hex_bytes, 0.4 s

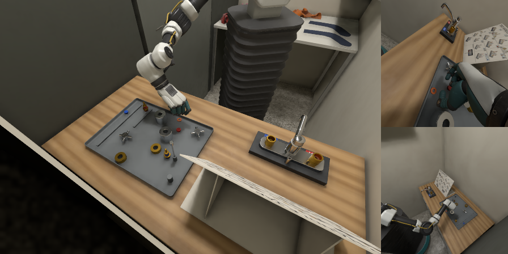R -72 530 533, 0 100 0, 82 0 -57, 19, tips 17 23 106, 17 70 108, 7 43 74, -10 41 66, -22 40 59. Base. Camera 589, -3 76 65, 100 4 0

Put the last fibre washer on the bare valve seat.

80F79B8E57FA7FB76ECED800800800800800800800800800800800800800800800800800800
